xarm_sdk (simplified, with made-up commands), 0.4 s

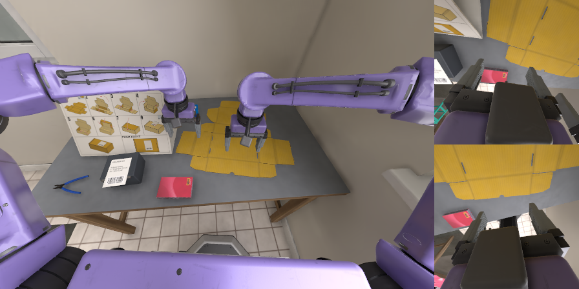R 430 -73 171, 0 0 -100, 0 -100 0, 94. L 490 138 166, 0 0 -100, 0 -100 0, 94. Base. Camera 125 2 565, 62 2 -78, 4 -100 0
right.set_servo_cartesian([430.0, -72.8, 171.3, -179.9, -0.1, 0.1])
right.set_gripper_position(850)
left.set_servo_cartesian([490.0, 137.6, 165.9, -179.9, 0.0, 0.0])
left.set_gripper_position(850)
base.move(0.0, 0.0, 0.0)

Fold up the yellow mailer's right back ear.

right.set_servo_cartesian([430.2, -72.0, 171.2, -180.0, -0.1, 0.1])
left.set_servo_cartesian([490.1, 139.5, 165.7, -180.0, 0.0, 0.0])
base.move(-9.8, 0.4, -5.0)
